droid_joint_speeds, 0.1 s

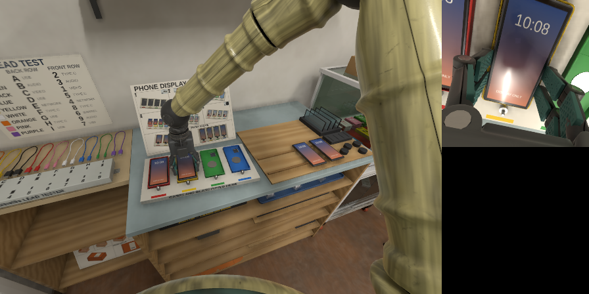R joints 136 0 45 108 -43 -46 54, 606 138 893, 0 0 -100, 25 -97 0, 70. Torso joints 533. Base. Camera 135 0 1391, 76 0 -65, 1 -100 0

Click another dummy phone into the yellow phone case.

[-0.01, 0.00, 0.00, -0.01, 0.00, 0.00, -0.01, 0.29, 0.000, 0.000, 0.000, 0.00]
